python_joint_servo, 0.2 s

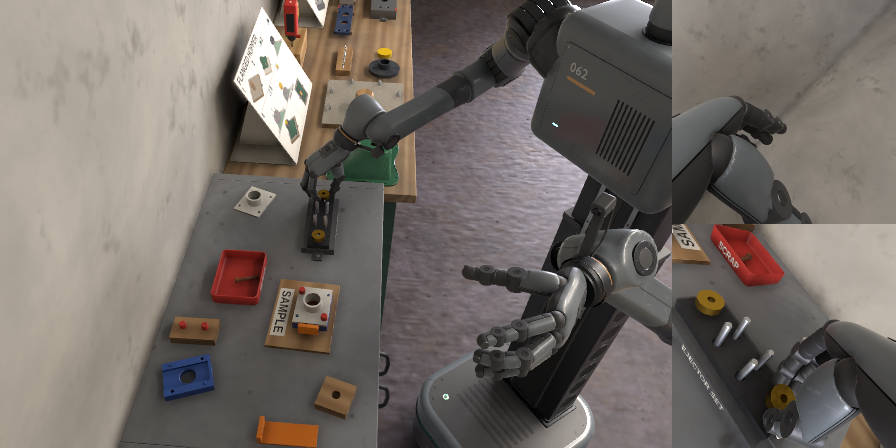R joints -33 38 4 117 25 -46 20, 387 -451 952, 1 1 -100, 98 -19 1, 21, tips 17 27 123, 25 64 125, 6 64 124, -14 43 56. L joints -2 22 -18 137 -30 -48 124, 553 189 1357, 83 -55 -7, -55 -82 -13, 96, tips 17 13 122, 29 -106 123, 6 -107 125, -18 -107 121. Torso joints 856. Base. Camera 902 435 1890, -37 -59 -71, -86 52 1
right.servo_j([-0.573, 0.663, 0.068, 2.040, 0.437, -0.802, 0.357])
right.gripper.move(0.021)
right.move_thumb(0.017, 0.027, 0.123)
right.move_index(0.025, 0.064, 0.125)
right.move_middle(0.006, 0.064, 0.124)
right.move_ring(-0.014, 0.043, 0.056)
left.servo_j([-0.036, 0.387, -0.318, 2.386, -0.521, -0.845, 2.161])
left.gripper.move(0.096)
left.move_thumb(0.017, 0.013, 0.122)
left.move_index(0.029, -0.106, 0.123)
left.move_middle(0.006, -0.107, 0.125)
left.move_ring(-0.018, -0.107, 0.121)
torso.move(0.856)
base.move(0.000, 0.000, 0.000)

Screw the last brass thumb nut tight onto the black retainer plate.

right.servo_j([-0.558, 0.581, 0.069, 2.047, 0.316, -0.856, 0.448])
right.gripper.move(0.006)
right.move_thumb(0.019, 0.045, 0.117)
right.move_index(0.024, 0.054, 0.122)
right.move_middle(0.006, 0.054, 0.121)
right.move_ring(-0.013, 0.043, 0.056)
left.servo_j([-0.037, 0.388, -0.316, 2.387, -0.520, -0.844, 2.161])
